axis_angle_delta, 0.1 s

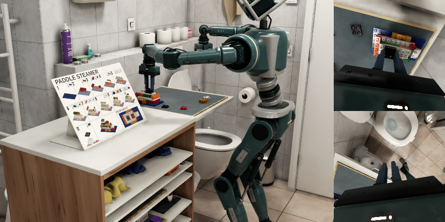R 548 -297 1033, -1 -1 -100, -62 -79 1, 12. L 557 260 973, 0 1 -100, 100 5 0, 25. Base. Camera -767 1927 1506, 56 -77 -30, -81 -59 0

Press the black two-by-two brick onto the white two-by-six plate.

right position: 0.0 0.0 0.1
left rotation: -0.25 -0.97 0.04 0.1; gripper: 4.0
base: 0.0 0.0 0.0
